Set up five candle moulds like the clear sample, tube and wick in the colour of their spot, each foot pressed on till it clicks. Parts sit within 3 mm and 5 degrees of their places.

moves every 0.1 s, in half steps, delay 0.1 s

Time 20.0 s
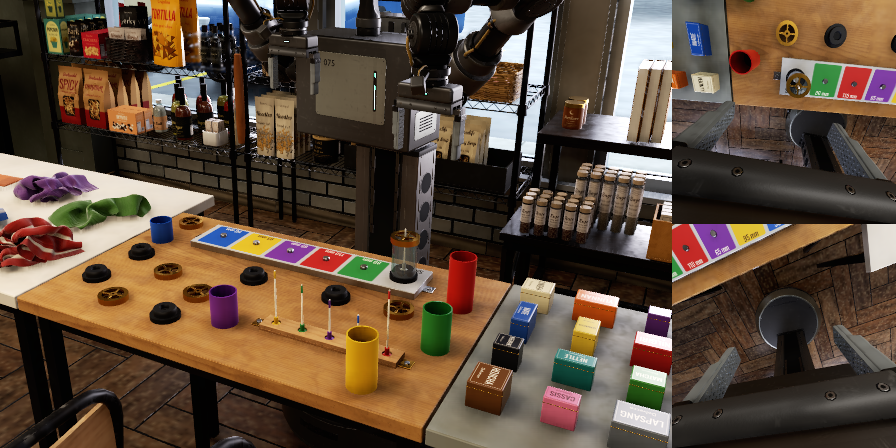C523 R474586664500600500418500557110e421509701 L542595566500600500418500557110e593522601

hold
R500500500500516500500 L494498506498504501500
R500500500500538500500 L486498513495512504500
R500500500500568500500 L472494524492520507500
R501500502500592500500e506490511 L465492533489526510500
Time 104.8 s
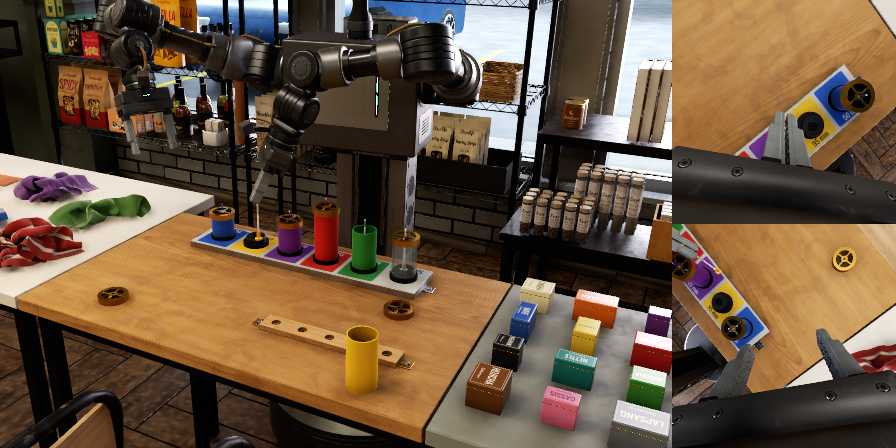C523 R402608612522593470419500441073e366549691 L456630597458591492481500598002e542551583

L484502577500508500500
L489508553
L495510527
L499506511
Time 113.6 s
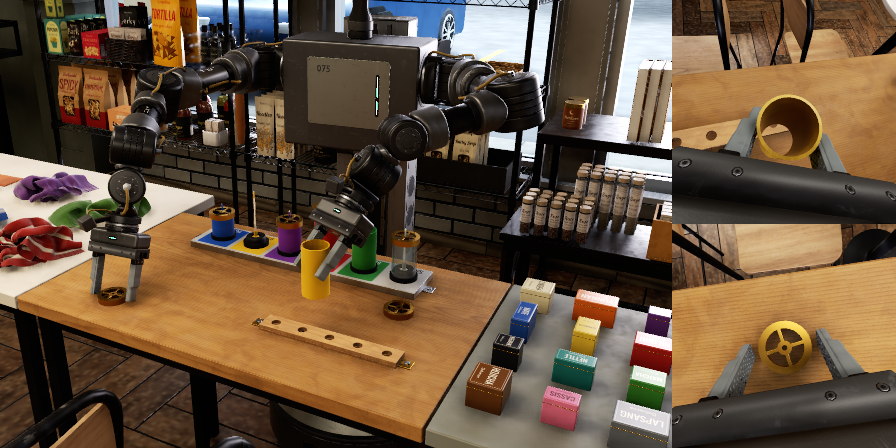C523 R390665553486593465407500537073e400583636 L486637528445571456437500578051e583571574

L454472605500516500500e475470502
L456472604502516499500e471476502
L456472604500516500500e467472503
L456472604500516500500e457470504
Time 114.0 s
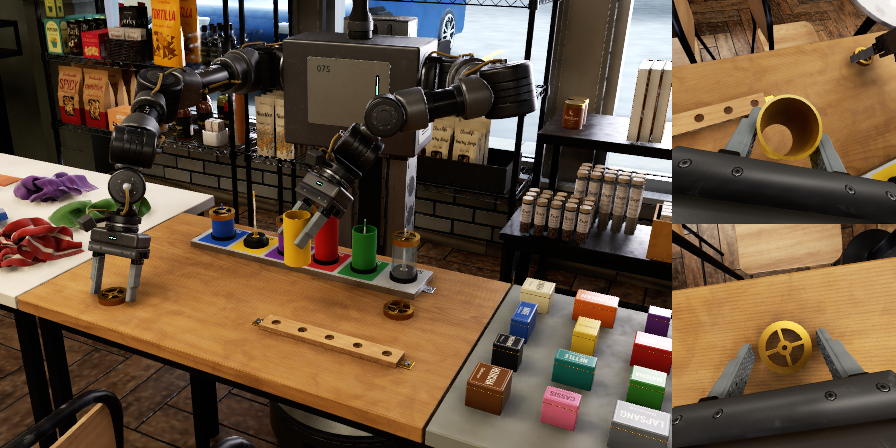C523 R390665553486593465407500537073e400583636 L477631549441571462446500584051e578565574

L456470604500516500500e451468506
L456472604502516499500e446470508
L455472602500516500500e444466511
L456472604500516500500e438464515
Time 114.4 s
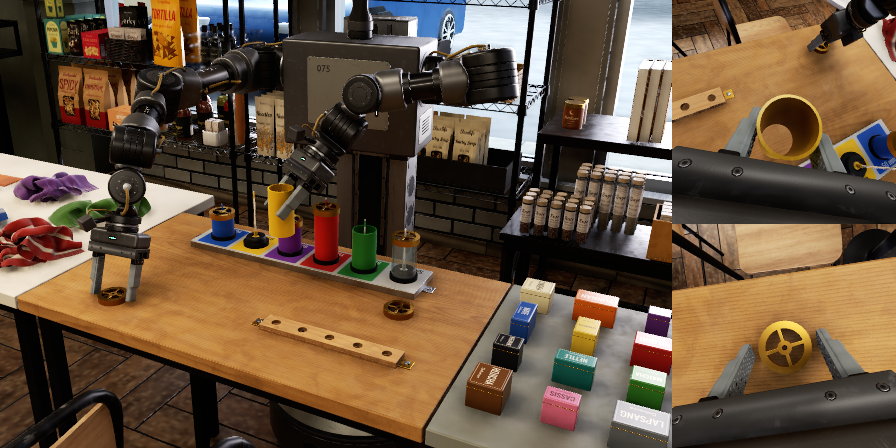C523 R390665553486593465407500537073e400583636 L467625571437571469456500590051e569559575

L456472604500516500500e434462518
L456472606502516499500
L457474604500514500500
L458480599500514500500
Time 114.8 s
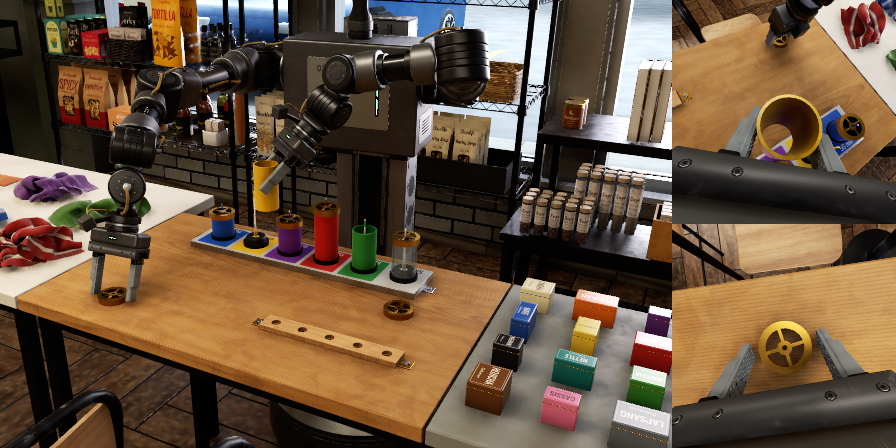C523 R390665553486593465407500537073e400583636 L458620592434571476466500594051e555552579

L465494584500514500500
L475516562500512500500
L486548534501512502500e473538496
L496576514501512502500
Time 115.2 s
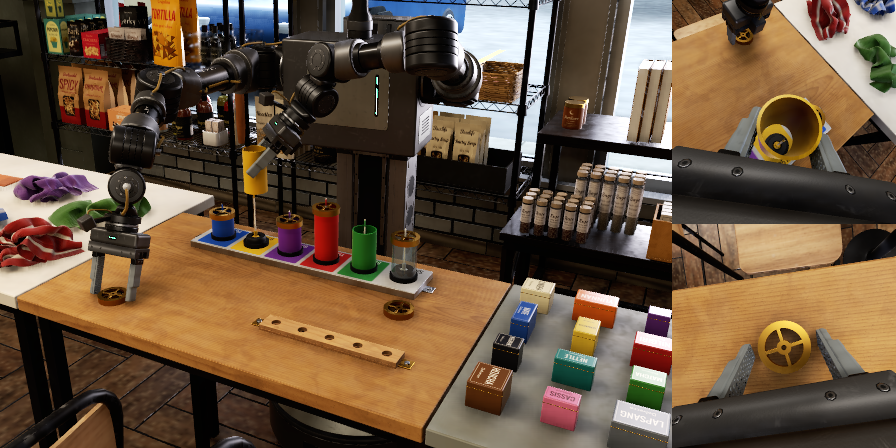C523 R390665553486593465407500537073e400583636 L451619609432571482475501597051e543549583

L501590502502512499500
L502590499502512499500
L500568500500510500500
L501544502
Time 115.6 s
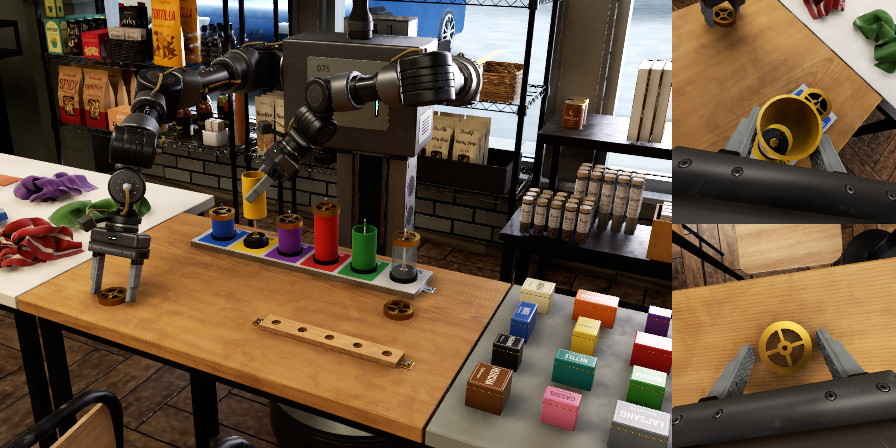C523 R390665552486593465407500537073e400583636 L450636611431571489483500599051e542565579

L501520502e499516498
Le500502500
hold
hold
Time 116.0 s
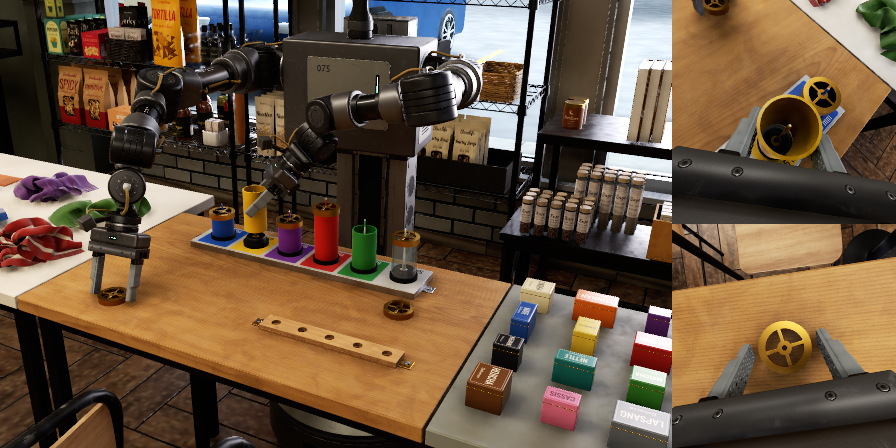C523 R390665553486593465407500537073e400583636 L450642611430571490486500599051e543571578

L500512500
L501524502
L501528502
L502524499
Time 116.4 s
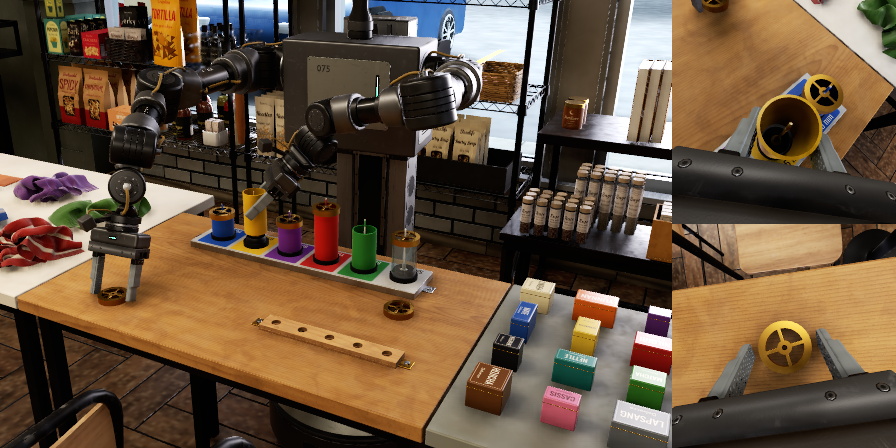C523 R390665553486593465407500537073e400583636 L450644611430571490486500599051e543573578

L502520499
L500518500
L500510500
hold
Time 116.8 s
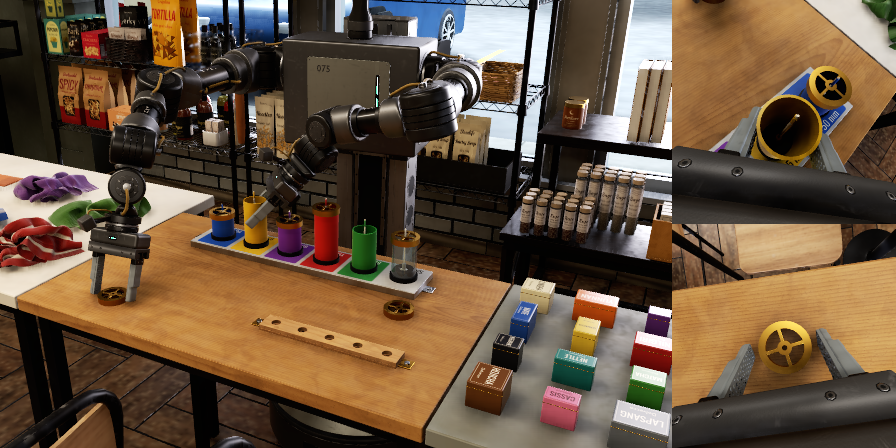C523 R390665553486593465407500537073e400583636 L450648611430571490486500599051e543578577

hold
R500500500500500500479 L503502501500500500515
hold
hold
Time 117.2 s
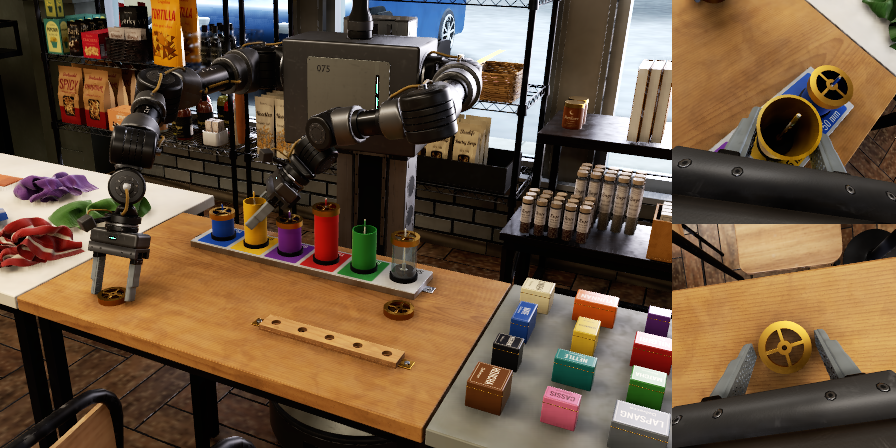C523 R390665553486593465407500537062e400583636 L450649611430571490486500599055e543579577

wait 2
R500500500500500500493
R500492500 L500492500
R500476500500496500500 L500478500e496474501
R506452504500488500500 L500452500e499446504
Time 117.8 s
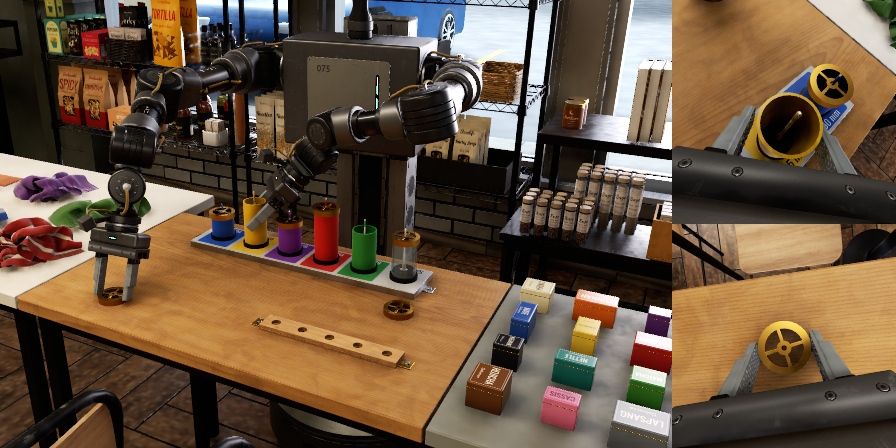C523 R390665553486593465407500537058e400583636 L450649611430571490486500599066e543579577

R515428514500474500500e470440523 L498424501
R531416528500464500500 L502412499
R546418541500460500500 L509416495499500498500
R560432551502460499500 L526438478501500496508
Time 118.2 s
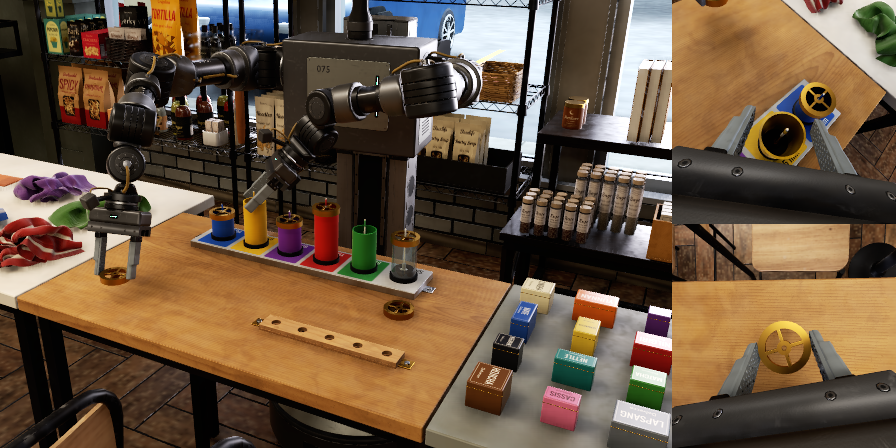C523 R393652555492593463402500522058e394573640 L450635611430571490486500599066e543565579

R568446557502460499500 L550462455502500493500
R575458563501458497500 L572482433501500491500e593482483
R578466566501458497500 L585490422501500491500e607488484
R579468570500458500500 L591494420502500489500e611492489
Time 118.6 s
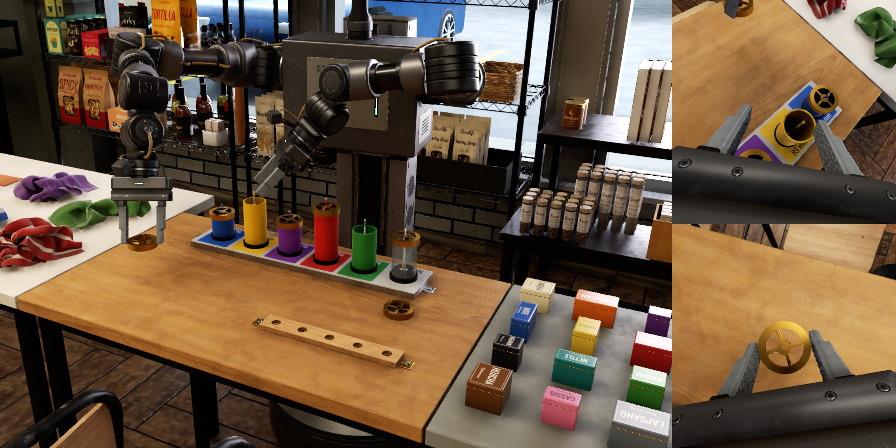C523 R406641566503593462400500493058e385564650 L459626603433574490485500599074e556557577

R579472570500458500500 L589496421502500489500e611494496
R579474570502458499500 L589496421501500489500
R577474569502458499500e490478520 L588496419501500489500
R578472568501458497500e492474520 L588496419502500489500
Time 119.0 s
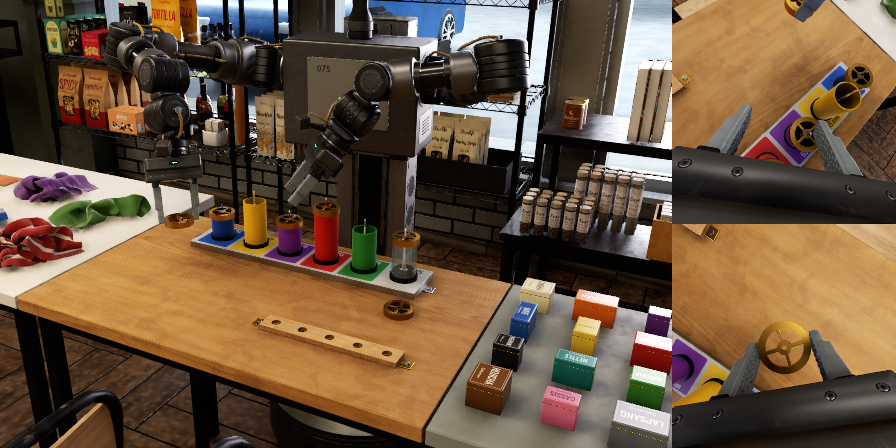C523 R419636579512593464405500468058e381560656 L475625589438578491486500599074e578556576

R579472570499460498500e495476516 L589498421502500489500
R578474573500458500500e499478511 L588496419500500487500
R577476571502458499500e504480505 L586496419500500487500
R577478569502458499500e506480500 L588498419502500489500
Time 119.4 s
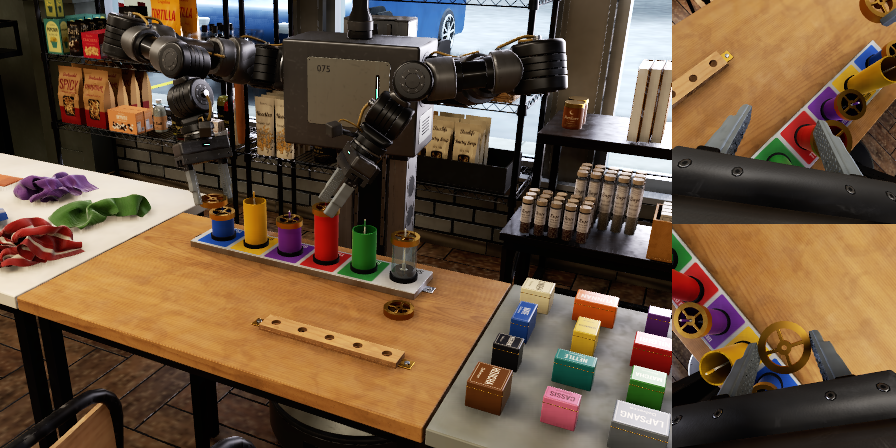C523 R437629595523593470421499439058e379554660 L496624570445583492486500599074e595556579

R577482569502460499500e509482497 L588502419502500489500
R564488558500468500500e510490492 L587514421501498489500
R543502540502478499500e508498491 L583534427501498489500
R522508520501488497500 L573558435500500487500
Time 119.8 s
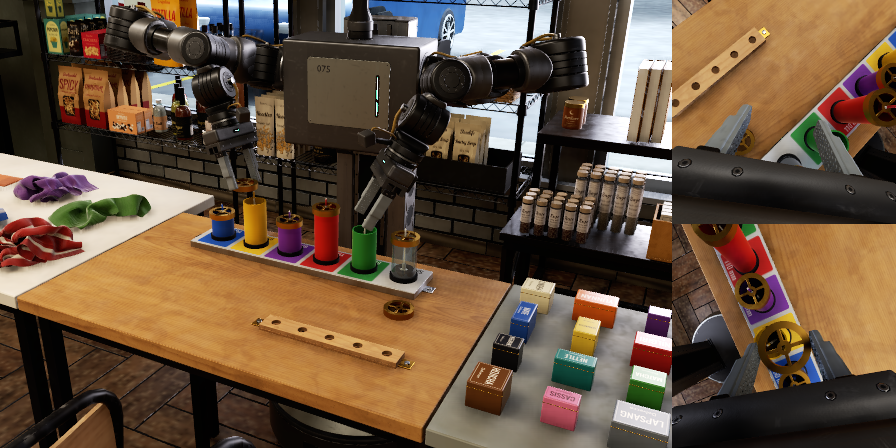C523 R452626609529593477440500420058e381551659 L514625554452587494486500599074e605556582

R509506508 L558582446500500487500
L541598460501500489500
L528602478501500489500
L517588488501500491500
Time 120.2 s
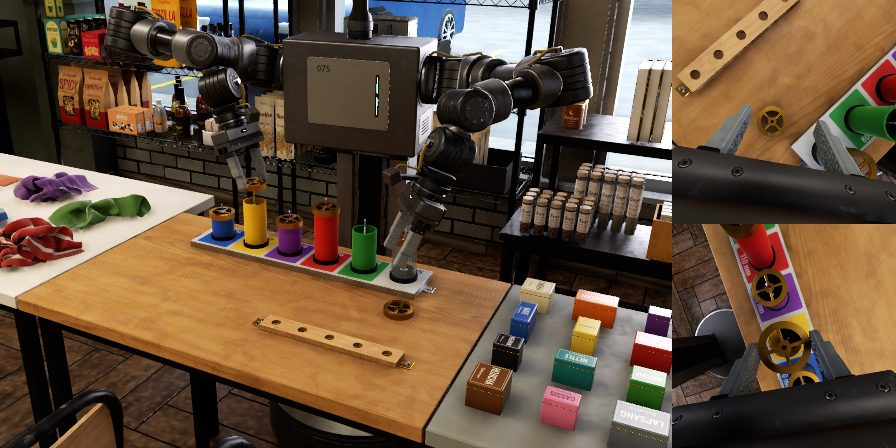C523 R454627611532593479444501417058e382551659 L527640542459591494486500599074e606563581

L505560496e484524491
R500500500 L500534500499498498500
hold
L501502502
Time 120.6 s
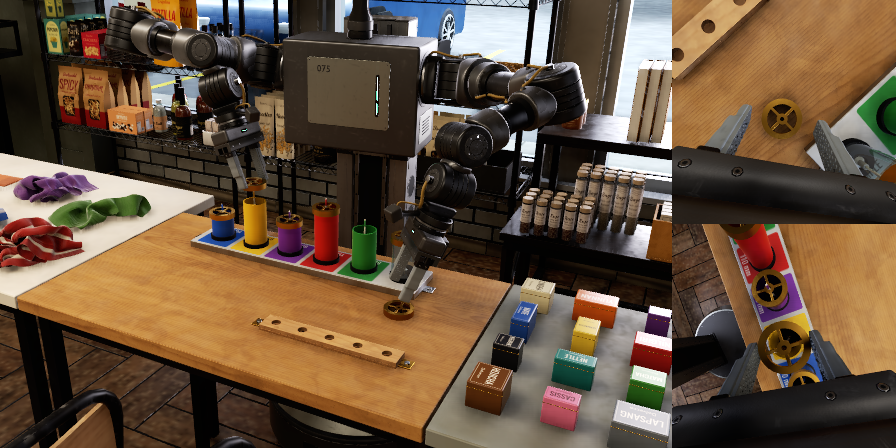C523 R455627611532593479444501417058e382551658 L529654541462593495486500599074e603569578

hold
hold
R500514500498502501500 L500516500
R501530502498506501500 L500534500
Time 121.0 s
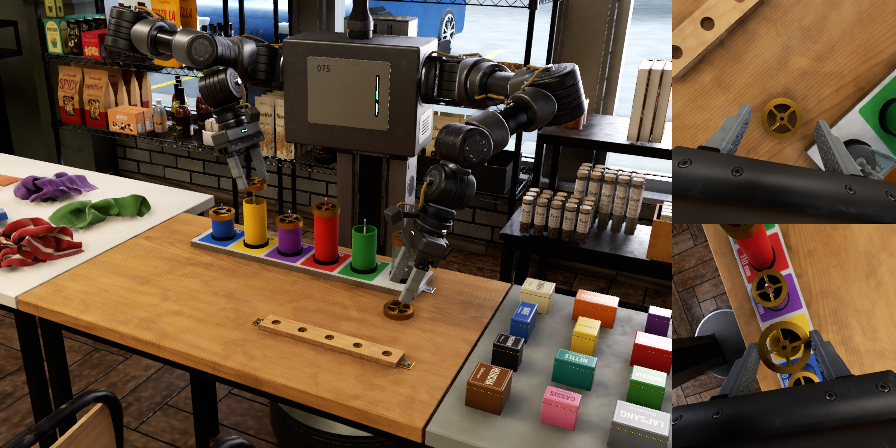C523 R455627611532593479444501417058e382551658 L529655541463593495486500599074e603569578

R503538501 L503546501
R502536499 L502544499
R500528500 L500532500
R499520503 L500518500
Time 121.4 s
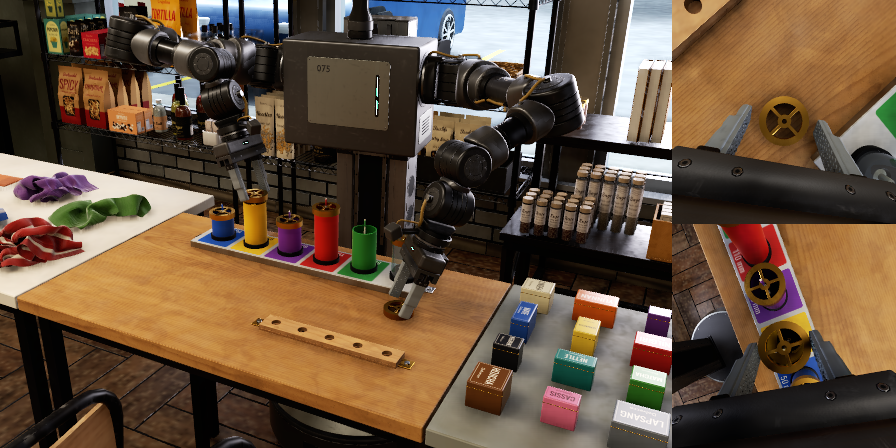C523 R455634611531593478442500419058e382556656 L529664541463593495486500599074e602574578

R499514503 L499508503
R500510500
hold
hold
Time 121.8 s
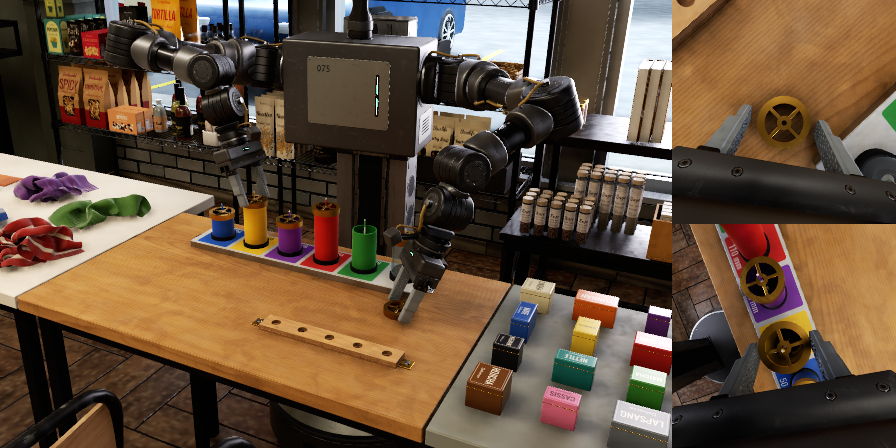C523 R455637611531592478442500419058e381559656 L529665541463593495486500599074e602576577

hold
R500502500500500500515 L500498500499500498478
hold
hold
hold
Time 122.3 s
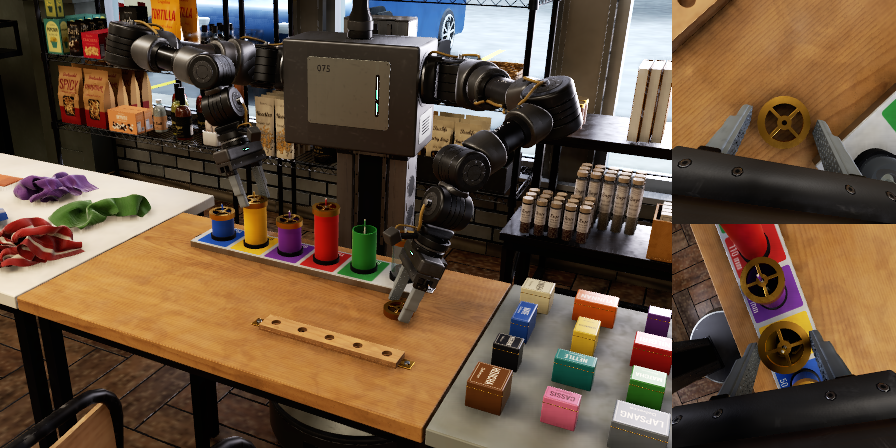C523 R455637611531592478442500419062e381559656 L529665541463593494486500599066e602575577

hold
hold
R501492502 L500492500500500500493
R501480502 L500478500500500500504
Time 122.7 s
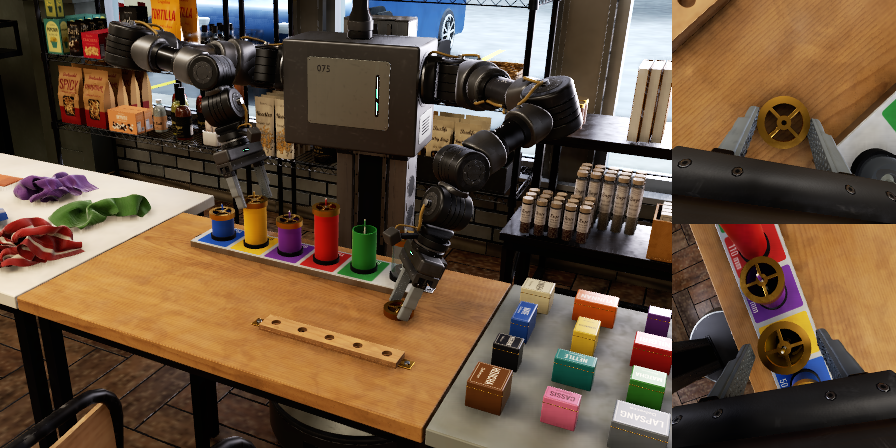C523 R455637611531593478442500419073e381559655 L529665541463593494486500599058e602575577

R498466501 L499452503
R494452500500502500500 L497422510e511452509
R475446502501506502500 L491402522e510440511
R446450504500510500500 L485396541500502500500e509438514
